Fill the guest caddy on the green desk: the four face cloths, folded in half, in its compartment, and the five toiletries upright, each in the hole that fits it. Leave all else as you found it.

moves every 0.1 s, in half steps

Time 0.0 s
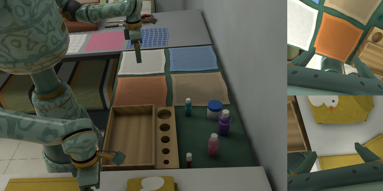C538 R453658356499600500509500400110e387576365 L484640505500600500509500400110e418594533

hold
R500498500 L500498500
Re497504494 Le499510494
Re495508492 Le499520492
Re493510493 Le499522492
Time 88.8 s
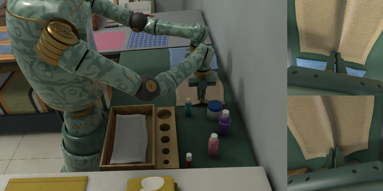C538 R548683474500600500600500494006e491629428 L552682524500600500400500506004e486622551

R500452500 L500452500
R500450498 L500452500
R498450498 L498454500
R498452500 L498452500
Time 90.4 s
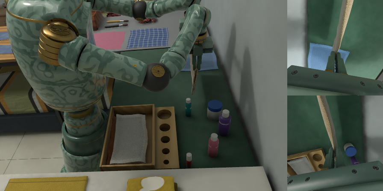C538 R541645474500600500600500494006e500611419 L545644524501600500400501506004e489612565

R454478502e503470470 L450480502e497474556
R452486502 L448488505e495476555
R452494504 L450494504
R452496504 L450496502
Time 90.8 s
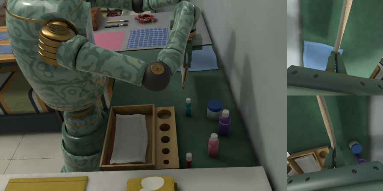C538 R533642475500600500600500494006e500607413 L536641525501600500400501506004e488608576

R452496502 L450498502
R452496502 L450498502
R452498502 L452498502
R458500502 L460498504
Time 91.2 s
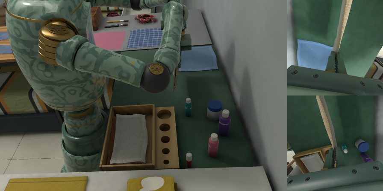C538 R521641475500600500600500494006e500605409 L525641525500600500400500506004e486607583

R470500501 L470500503
R484500501 L484500501
hold
hold
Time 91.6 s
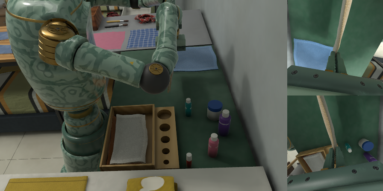C538 R517641476500600500600500494006e499605408 L521641526500600500400500506004e485606585

hold
hold
hold
hold
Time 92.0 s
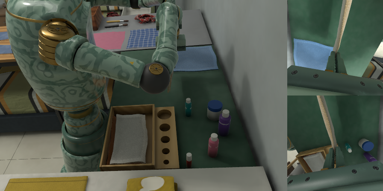C538 R517641476500600500600500494006e499604408 L521641526500600500400500506004e485606585

hold
hold
hold
hold
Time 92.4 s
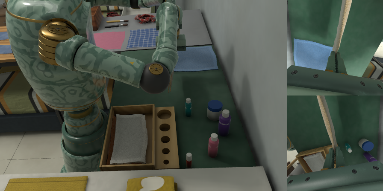C538 R517641476500600500600500494006e499604408 L521641526500600500400500506004e485606585

hold
hold
hold
hold
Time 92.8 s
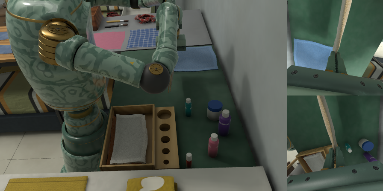C538 R517641476500600500600500494006e499605408 L521641526500600500400500506004e485606585

hold
hold
hold
hold
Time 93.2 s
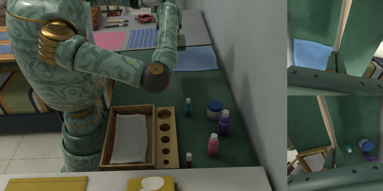C538 R517641476500600500600500494006e499605408 L521641526500600500400500506004e485606585

hold
B498499500
B491493501
R498498498 B481486501
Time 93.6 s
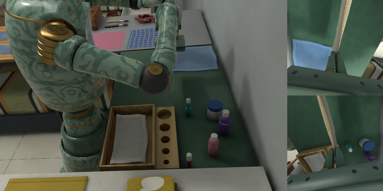C538 R516642474499600499600501494006e498605407 L519641524499600500400499506004e484606584

B474482502
B476483501
B485489501
hold
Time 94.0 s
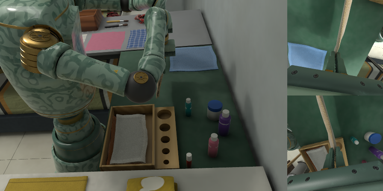C538 R507641467500600500600500495006e490604400 L510640517500600500400500505004e475606577

hold
hold
hold
hold
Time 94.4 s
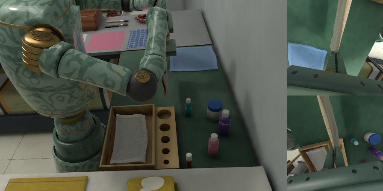C538 R508641468500600500600500495006e490604400 L511641518500600500400500505004e475606577

hold
L500500500
hold
hold
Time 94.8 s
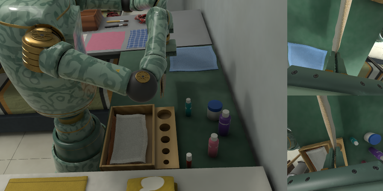C538 R508641468500600500600500495006e490604400 L511641518500600500400500505004e475606577

hold
hold
hold
hold
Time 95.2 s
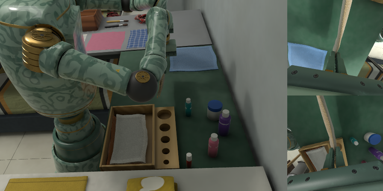C538 R508641468500600500600500495006e490604400 L511641518500600500400500505004e475606577

hold
hold
hold
hold
